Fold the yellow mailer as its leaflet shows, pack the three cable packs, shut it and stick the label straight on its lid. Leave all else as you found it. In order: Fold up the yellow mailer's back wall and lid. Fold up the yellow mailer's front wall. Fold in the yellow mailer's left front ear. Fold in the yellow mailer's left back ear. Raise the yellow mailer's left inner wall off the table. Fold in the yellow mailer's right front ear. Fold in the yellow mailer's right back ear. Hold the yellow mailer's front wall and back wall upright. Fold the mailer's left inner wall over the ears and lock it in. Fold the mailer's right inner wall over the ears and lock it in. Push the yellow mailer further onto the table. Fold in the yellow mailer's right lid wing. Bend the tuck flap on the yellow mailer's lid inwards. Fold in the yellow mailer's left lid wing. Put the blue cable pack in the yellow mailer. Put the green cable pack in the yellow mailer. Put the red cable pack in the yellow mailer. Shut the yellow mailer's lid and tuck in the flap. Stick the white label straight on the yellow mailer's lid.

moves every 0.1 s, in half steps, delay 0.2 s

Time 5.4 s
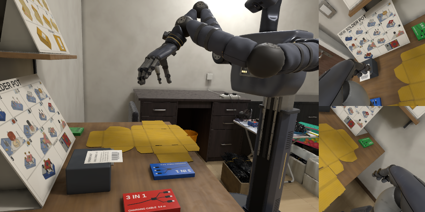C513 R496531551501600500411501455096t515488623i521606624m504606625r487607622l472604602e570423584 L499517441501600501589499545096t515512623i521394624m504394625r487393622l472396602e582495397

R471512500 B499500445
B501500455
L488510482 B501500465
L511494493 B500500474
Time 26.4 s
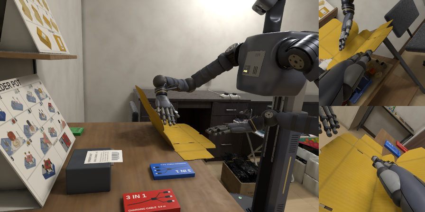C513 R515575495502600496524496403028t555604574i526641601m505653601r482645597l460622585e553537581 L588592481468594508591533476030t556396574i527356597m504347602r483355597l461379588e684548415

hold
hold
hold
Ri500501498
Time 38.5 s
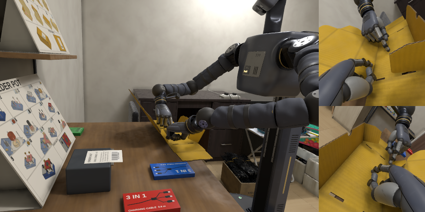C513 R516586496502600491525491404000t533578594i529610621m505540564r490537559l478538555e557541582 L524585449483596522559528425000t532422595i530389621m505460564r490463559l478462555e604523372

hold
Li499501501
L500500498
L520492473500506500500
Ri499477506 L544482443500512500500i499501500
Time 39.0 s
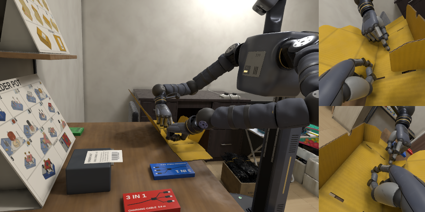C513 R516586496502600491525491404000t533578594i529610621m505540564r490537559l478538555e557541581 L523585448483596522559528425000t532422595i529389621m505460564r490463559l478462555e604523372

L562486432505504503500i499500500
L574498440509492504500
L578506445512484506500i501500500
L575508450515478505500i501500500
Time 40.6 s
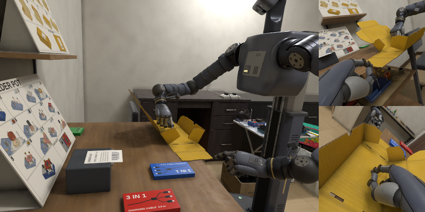C513 R516586496502600491525491404000t533578594i529610622m505540564r490537559l478538555e558541581 L569590409471578556583549474000t532422595i529390622m505460564r490463559l478462555e665519370

hold
Ri499478505
hold
L497500503
Ri500478505 L497498503
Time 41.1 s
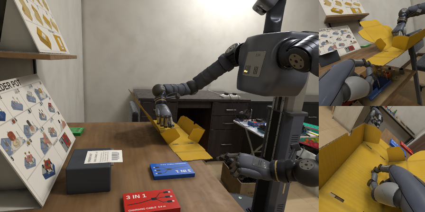C513 R516586496502600491525491404000t533578594i528610621m505540564r490537559l478538555e558541581 L570590409472577557584549476000t532422595i529390622m505460564r490463559l478462555e666519370

hold
hold
L488530521e501544522
L477558544e498582546
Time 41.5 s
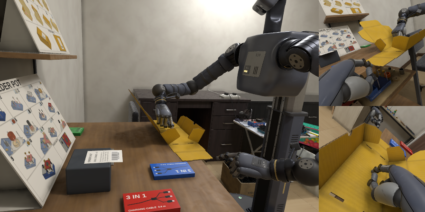C513 R516586496502600491525491404000t533578594i529610621m505540564r490537559l478538555e558541581 L570590409472577556584549475000t532422595i529390622m505460564r490463559l478462555e665519370

L474558549e495584550
L477544544e494564545
L482526537e495544532
L484504528e497518515
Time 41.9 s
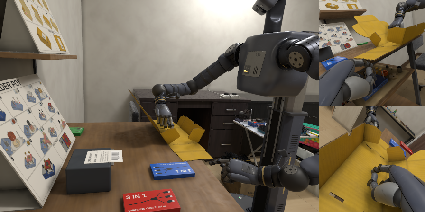C513 R516586496502600491525491404000t533578594i529610621m505540564r490537559l478538555e558541581 L566600417472577557584549476000t532422595i529390622m505460564r490463559l478462555e665533378

L490474517e500488490
L492446508498502500500
L490432509495508503500
L487428513491514506500
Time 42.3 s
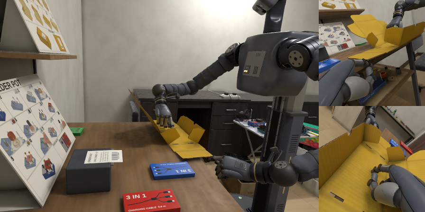C513 R516586496502600491525491404000t533578594i529610621m505540564r490537559l478538555e558541581 L563598423472578556584549475000t532422595i529390622m505460564r490463559l478462555e664537381

Ri499477506 L479432517489518507500
L470436523489520505500i500499499
L466444528487524505500
Ri499478505 L464452533485528507500
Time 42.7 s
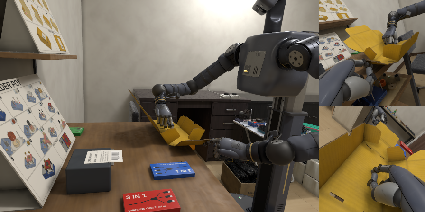C513 R516586496502600491525491404000t533578594i529610622m505540564r490537559l478538555e558541581 L560583426475580554578550463000t532422595i529391622m505460564r490463559l478462555e661527373

Ri499479505 L463464535485528507500e436490482
L459472536484526510500
L458478539484526510500i501498499
Ri499480505 L460486542486526509500
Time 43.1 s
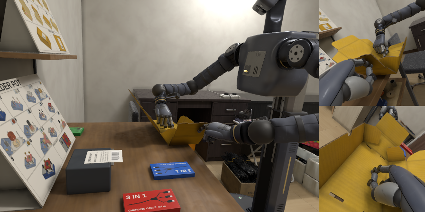C513 R516586496502600491525491404000t533578594i529610622m505540564r490537559l478538555e558541582 L553573432481585549566548442000t532422595i528391621m505460564r490463559l478462555e648522366

L459492546486526509500
Ri499480504 L463492543484524510500i500499500
L477470505481520505500
Ri499480504 L491442463477516499500
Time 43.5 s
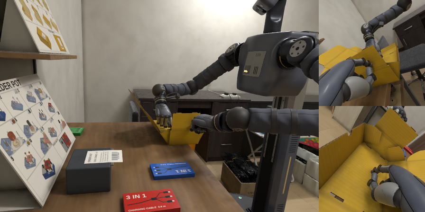C513 R516586496502600491525491404000t533578594i529610622m505540564r490537559l478538555e558541582 L544570442483589542548545425000t532422595i529390621m505460564r490463559l478462555e634528368

Ri499479505 L498426447474514496500i500498500
Ri499479505 L496426456476512493500
L488444484477510491500
L479468515479510490500i500499499
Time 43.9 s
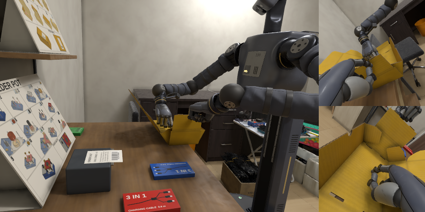C513 R516586496502600491525491404000t533578594i529610621m505540564r490537559l478538555e558541582 L543558434488595527539530413000t532422595i529390621m505460564r490463559l478462555e627522366

L468494548482508494500i500501500
Ri499479505 L463514572485506495500
R502520508 L466526576488506494500e423522540
R503514505 L470532566491504496500i500501500
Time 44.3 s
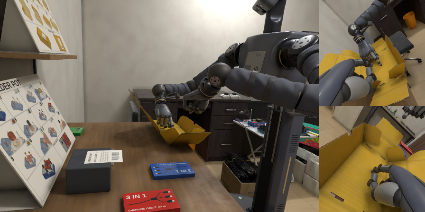C513 R516586496502600491525491404000t533578594i529610621m505540564r490537559l478538555e558541582 L539552437494599515534516407000t532422595i529389621m505460564r490463559l478462555e614520367

R504504501i499479505 L477540551493504497500
R504492499 L484550539496504499500
R502474500 L489566531
R500460502i499486502 L492574527496500501500
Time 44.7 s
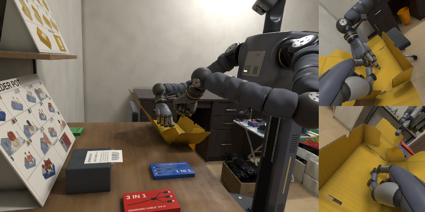C513 R516585496502600493525493404000t533578594i529603624m505540564r490537559l478538555e557541581 L533560452498600507531507405000t532422595i529390621m505460564r490463559l478462555e600526376

R500466500i500505499 L497548515
Ri500512498
Ri500514497
Ri501512497 L500500500
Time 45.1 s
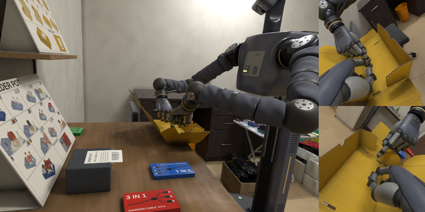C513 R516579496501600496526496404000t533578595i528592626m505540564r490537559l478538555e555538582 L531572457498600505530505405000t532422595i529390621m505460564r490463559l478462555e598531381

Ri501510497
hold
hold
L501500498
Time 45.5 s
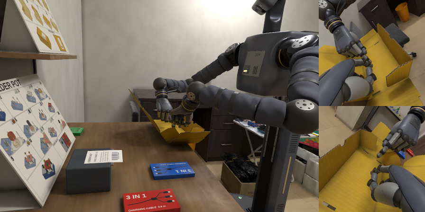C513 R516579496501600496526496404000t533578595i529608622m505540564r490537559l478538555e555538582 L531572457498600505530505405000t532422595i529390621m505460564r490463559l478462555e598531381

hold
hold
hold
R495492542491504498500 L499506529500502498500
R489484585485506495500 L495512557498504499500
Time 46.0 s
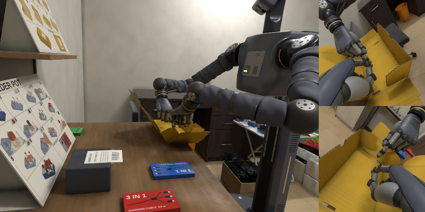C513 R516579496501600496526496404000t533578595i529610621m505540564r490537559l478538555e555538582 L531572456498600505530505405000t532422595i529390621m505460564r490463559l478462555e598531381

R489486605483508496500e541480581 L494516563
R493494604483508496500 L496518552498502500500
R498500599485508497500 L497524530
R506508595489508496500 L499528513500502500500
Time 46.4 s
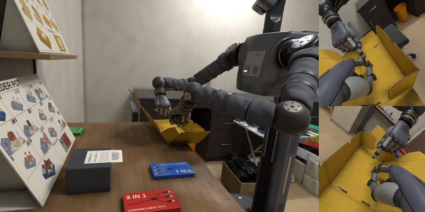C513 R515576511503599487522487403000t533578595i529610621m505540564r490537559l478538555e561536594 L530575466499600504529504404000t532422595i529390621m505460564r490463559l478462555e593534387

R508514597489508498500 L501532506
R510518598489508498500 L500534502
R525522589493508497500 L502534500
R541524573496506499500 L501532496
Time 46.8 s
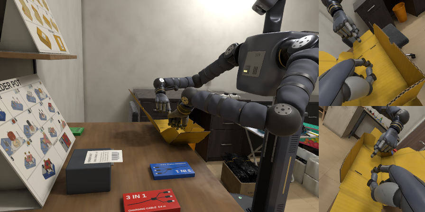C513 R515577532504597477516476404000t533578595i529610621m505540564r490537559l478538555e573532608 L530581470499600503527504404000t532422595i529390621m505460564r490463559l478462555e592537391

R561526543498504499500 L502530491
R573526514500504498500e550468538 L504530491
R566522485 L504530493i499502501
R547516464500500500500 Li499505503
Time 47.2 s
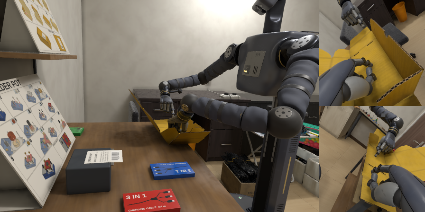C513 R524582548503596472511472405000t533578595i529610621m505540564r490537559l478538555e585526618 L530586470499600505527505404000t532422595i530388620m505460564r490463559l478462555e593539391

R504510464500496500500 Li499507504
R465502473500494500500 Li498509504
R444494472500492498500 Li499507503
R442490464500490498500 Li498508504
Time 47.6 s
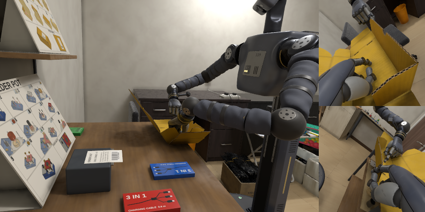C513 R534586542503596472511472405000t533578595i529610621m505540564r490537559l478538555e589525620 L530587469498600508527508404000t532422595i530384619m505460564r490463559l478462555e595540391

R454486451500490500500 Li498509504
R470486439500490500500 Li498510504
R493492434500488500500i499502499 L502522500
R514502437500488500500i499503499 Li498512505
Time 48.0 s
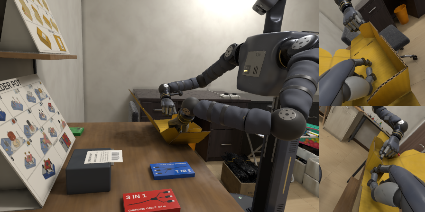C513 R524584536505596472517472406000t533578595i530609622m505540564r490537559l478538555e579533610 L530587469498600508527509404000t532422595i530384619m505460564r490463559l478462555e595540391

R535514449500490500500 Li498513505
R539518464500492500500i500504499 Li498514505
R501504504500500500500i500503499 Li497515505
R452486542500510500500e491480512
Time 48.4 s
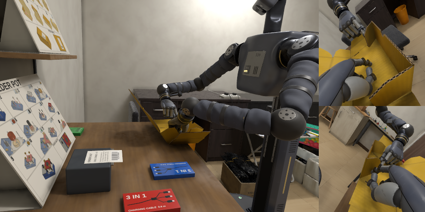C513 R525583522507596473525472407000t533578595i528608622m505540564r490537559l478538555e574538603 L530587469498600509527509404000t532422595i530385619m505460564r490463559l478462555e595540391

R429488564500514500500i501501499 Li498516505
R425496567500514498500i501499500 Li498517505
R421502557500512498500i501498501
R413506549500512500500i500498501 Li497517505
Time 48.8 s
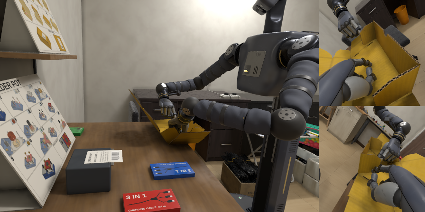C513 R520583527506596473521472406000t533578595i528612621m505540564r490537559l478538555e573535605 L530587470498600509527509404000t532422595i529387620m505460564r490463559l478462555e595540391

R406508536500512500500 Li497518505
R403508524502512500500
R408510511502512501500 Li497519506
R421510496502510501500
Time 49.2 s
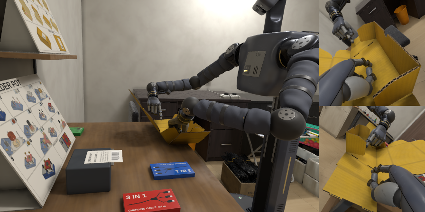C513 R504583537505596472513471405000t533578595i529610621m505540564r490537559l478538555e565535599 L530587470498600509527509404000t532422595i529388620m505460564r490463559l478462555e595540391

R451510464 Li497519506
R483510442 Li497520505
R514508456
R541504482500504500500e538512539
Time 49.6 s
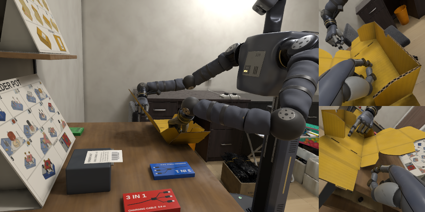C513 R485585536503596472506472404000t533578595i529610622m505540564r490537559l478538555e554534587 L530587470498600509527509404000t532422595i529388621m505460564r490463559l478462555e595540391

R557498499500508500500 Li497520505
R566492503500510500500 Li497521505
R565484487498512500500
R556480469498512500500
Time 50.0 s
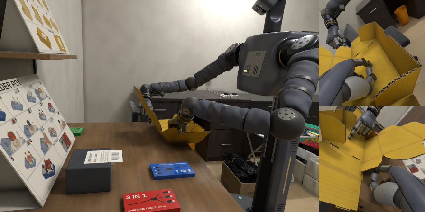C513 R491586531502596473504472404000t533578595i528610622m505540564r490537559l478538555e561536593 L530587470498600509527510404000t532422595i529389621m505460564r490463559l478462555e595540391

R544486451500512500500 Li497521505
R529496438500512498500i502503499
R509512432500514498500
R493522436500514500500i502504498
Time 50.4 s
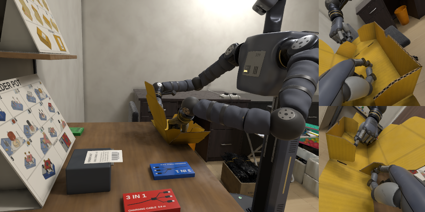C513 R506582525498596473494472404000t533578595i528607622m505540564r490537559l478538555e571537602 L530586470498600509527510404000t532422595i529389621m505460564r490463559l478462555e595540391

R489516460 Li498521506
hold
Li497522506
Ri499501500
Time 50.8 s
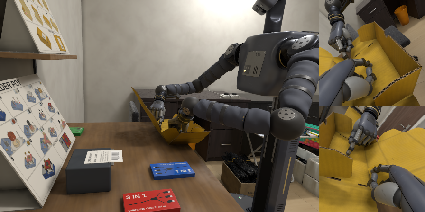C513 R506584513496596473486472405000t533578595i530610621m505540564r490537559l478538555e570540598 L530586470498600509527510404000t532422595i529389621m505460564r490463559l478462555e595540391

R498502500 Li497521505
hold
R502494516502496500500i499499500
R509476549504488499500
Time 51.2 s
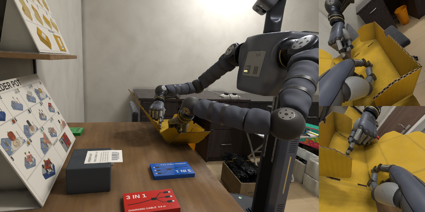C513 R506584513496596473486472405000t533578595i530611621m505540564r490537559l478538555e570540598 L530586470498600509527510404000t532422595i529389621m505460564r490463559l478462555e595540391

R505466577508488498500i499499501e505458546 Li497522505
R487468587510498498500e504454544
R473474580509508496500
R472480566506514492500i500499500
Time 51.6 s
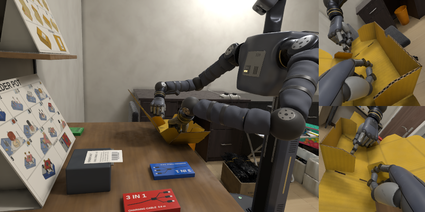C513 R508580523498597476491475403000t533578595i529611621m505540564r490537559l478538555e571535604 L530586470498600509527510404000t532422595i529390621m505460564r490463559l478462555e595540391

R477486544501516487500
R486492520495518481500
R492496500493520477500
R495500489490520476500
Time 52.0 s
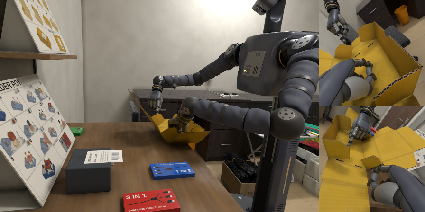C513 R503575538501598479482480404000t533578595i528610621m505540564r490537559l478538555e572529609 L530586470498600509527510404000t532422595i529390621m505460564r490463559l478462555e595540391

R499502486490520474500 Li497522504
R498502484488520474500
R498502484488520474500
R498502484488520474500
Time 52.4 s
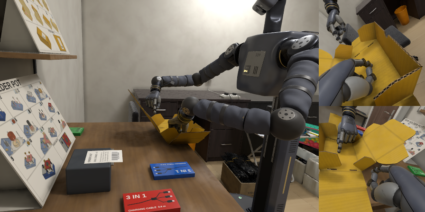C513 R503574536515595471463479409000t533578595i529610621m505540564r490537559l478538555e571530608 L530586470498600509527510404000t532422595i529390621m505460564r490463559l478462555e595540391

R500502484488520474500 Li497523505
R501502485490520474500
R499500486488520474500
R498502484488520474500
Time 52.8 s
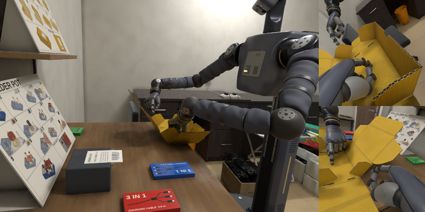C513 R504573532528587459446479419000t533578595i529610621m505540564r490537559l478538555e572532607 L530586470498600509527510404000t532422595i529390621m505460564r490463559l478462555e595540391

R500502484488520474500 Li497524505
R501502485488520474500
R501502485488520476500 Li497524506
R500502484488520474500
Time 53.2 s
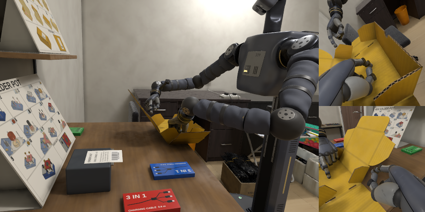C513 R505573529537576447430485430000t533578595i529610621m505540564r490537559l478538555e573534606 L530586470498600509527510404000t532422595i529390621m505460564r490463559l478462555e595540391

R500502484488520474500e505502503
R501502485488520474500
R500504490491516479500
R499504494
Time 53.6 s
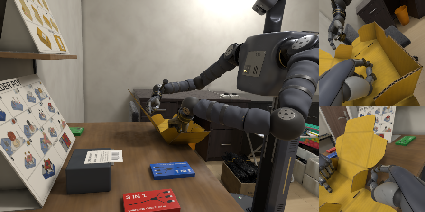C513 R506573525542564435419493441000t533578595i529610621m505540564r490537559l478538555e574535606 L530586470498600509527510404000t532422595i529390621m505460564r490463559l478462555e595540391

hold
R498502499500500498500
hold
hold
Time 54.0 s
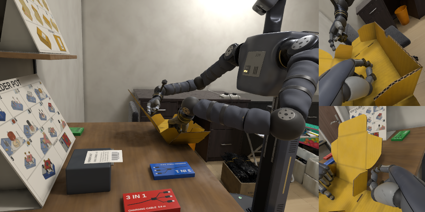C513 R506572523542556429414500449000t533578595i529610621m505540564r490537559l478538555e575536606 L530586470498600509527510404000t532422595i529390621m505460564r490463559l478462555e595540391

hold
Li497524505
R495502497
hold
R496504499
hold
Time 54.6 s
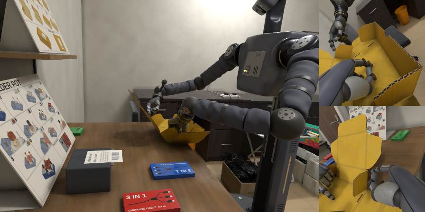C513 R506572523543555428414500449000t533578595i529610621m505540564r490537559l478538555e575536606 L530586470498600509527510404000t532422595i529390621m505460564r490463559l478462555e595540391

hold
hold
Rt500493508i499503499m500500504
Rt500467526i497509495m500506525r500499512l500499502
Rt492423530i495516490m499534548r498516543l500501527
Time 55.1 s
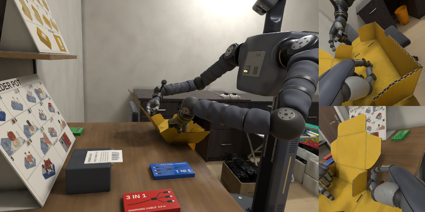C513 R506573523543555428414500449000t533578595i529610621m505540564r490537559l478538555e575536606 L530586470498600509527510404000t532422595i529390621m505460564r490463559l478462555e595540391

Rt489402509i494516488m499578542r496561555l496532550
Rt488420491i495511490m499580521r496592532l491576536
Rt488452480m500554499r499577504l490582507
Rt496480487i499502498m500521494r501540488l494558479 Li497524504
